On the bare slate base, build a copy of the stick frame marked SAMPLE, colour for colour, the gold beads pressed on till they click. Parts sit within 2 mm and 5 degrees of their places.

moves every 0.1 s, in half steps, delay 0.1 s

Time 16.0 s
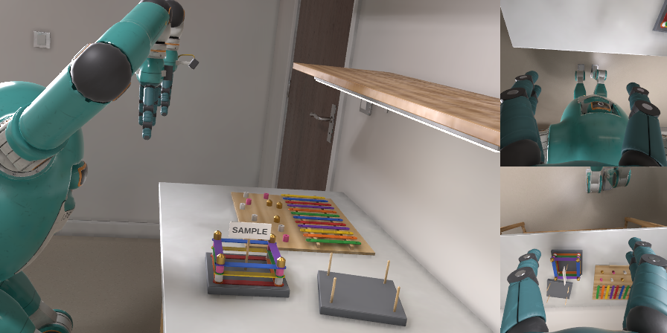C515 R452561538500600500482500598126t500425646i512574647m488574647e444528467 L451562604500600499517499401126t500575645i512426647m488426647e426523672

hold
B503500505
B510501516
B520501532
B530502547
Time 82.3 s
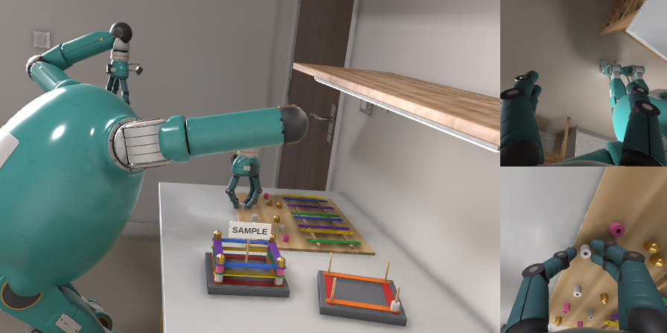C515 R510632633500600500583500556020t500481645i512518647m488518646e530557561 L399580703500600500557500418126t500575645i512426647m488426647e333558706

Rt500505500i500495500
Rt500505500i500494500m500495500
Rt500505500i500495500m500495500
Rt500505500i500494500m500495500
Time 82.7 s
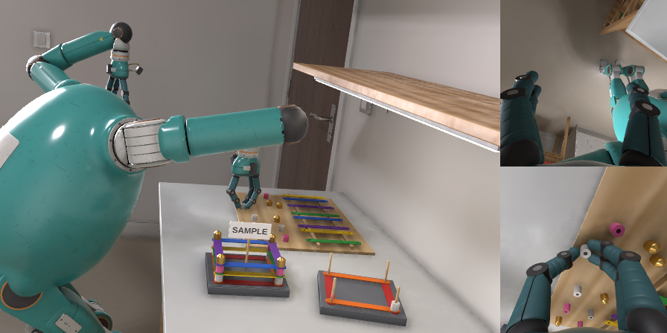C515 R510632633500600500583500556009t500487645i512513647m488513646e530557561 L399580703500600500557500418126t500575645i512426647m488426647e333558706

Rt500501499i500498499m500499499
Rt500504498i500496498m500497499
Rt500508496i500494497m500495497
Rt500509496m500494498
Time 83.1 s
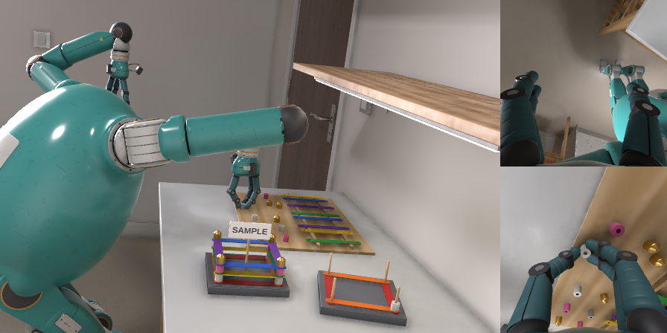C515 R510631633500600500583500556006t500488646i512511647m488511647e530557561 L399580703500600500557500418126t500575645i512426647m488426647e333558706

R500492500t500509496i500493497
R500478500m500494498e496484499
R502462496e495476493
R508446487e497474475
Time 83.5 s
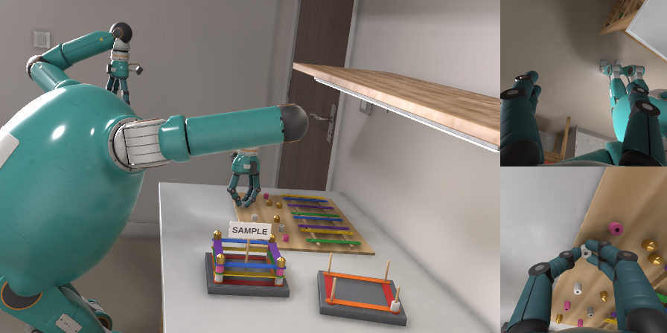C515 R510629633500600500583500556004t500489645i512510647m488511646e530555561 L399580703500600500557500418126t500575645i512426647m488426647e333558706

R519450464e498476453
R533470432e500486423
R543488413e498494403
R546492407
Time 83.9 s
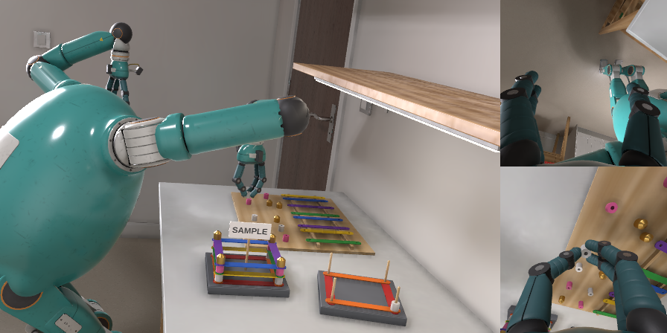C515 R514620624500600500583499556004t500489645i512510647m488511646e530551550 L399580703500600500557500418126t500575645i512426647m488426647e333558706

R546494405
R544496407
R544494407500500498500
R544494407
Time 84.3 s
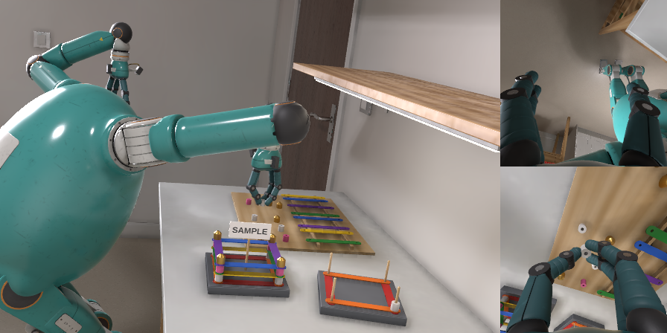C515 R525618603500600501583500556004t500489645i512510647m488511646e526551528 L399580703500600500557500418126t500575645i512426647m488426647e333557706

R542494405
R542494405
R540494408
R540492406500500498500
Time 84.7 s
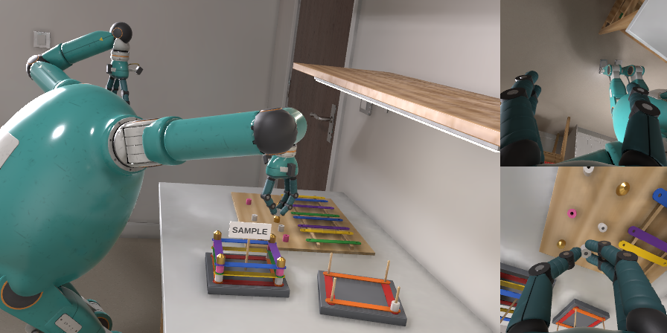C515 R534617582501600501583499556004t500489645i512510647m488511646e517553508 L399580703500600500557500418126t500575645i512426647m488426647e333557706

R540492404
R538490406
R536488406
R536486404e453510456
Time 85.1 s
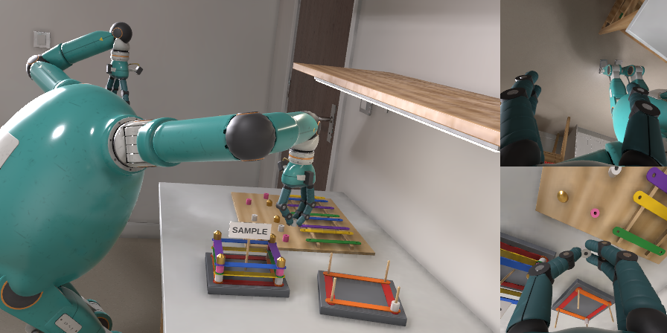C515 R543615561501600502583498556004t500489645i512510647m488511646e506553494 L399580703500600500557500418126t500575645i512426647m488426647e333557706

R535488402500500498500
R535488404
R531490401
R529494401
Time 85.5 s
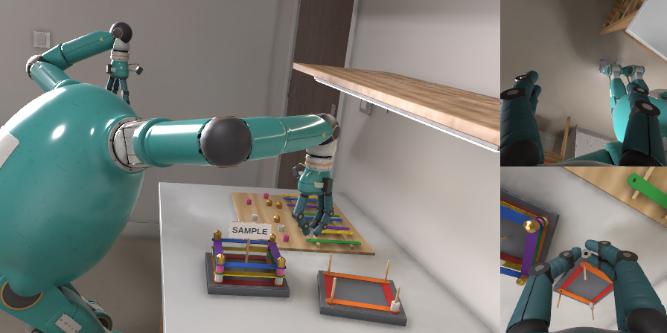C515 R551612539502600503583497556004t500489645i512510647m488511646e495555485 L399580703500600500557500418126t500575645i512426647m488426647e333557706

R527498399
R525500400500500498500
R523500402e474508485
R519500400e479510487
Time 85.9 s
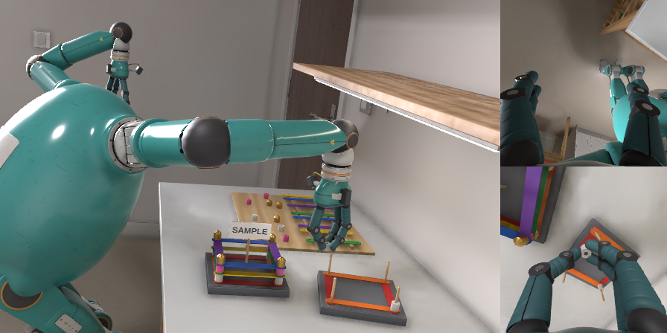C515 R556612517502600503583496556004t500489645i512510647m488511646e488555480 L399580703500600500557500418126t500575645i512426647m488426647e333557706

R514500405e481506490
R511500417498500498500
R506504438
R503508460
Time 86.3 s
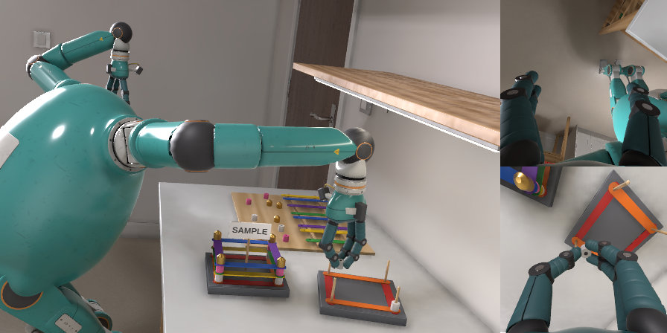C515 R560611496503600503583495556004t500489645i512510647m488511646e484557478 L399580703500600500557500418126t500575645i512426647m488426647e333557706

R501508478
hold
hold
hold
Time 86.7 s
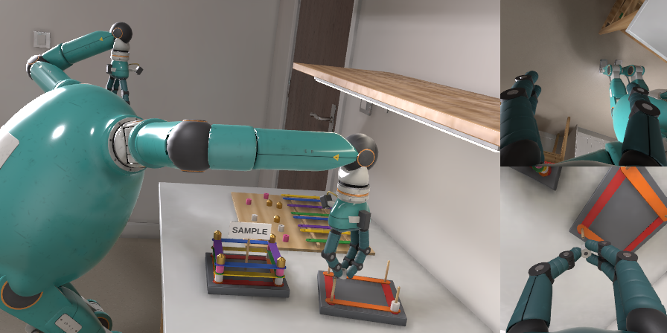C515 R560613490504600503583495556004t500489645i512510647m488511646e483557478 L399580703500600500557500418126t500575645i512426647m488426647e333557706

hold
hold
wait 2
R493502509500500498500
R484504516
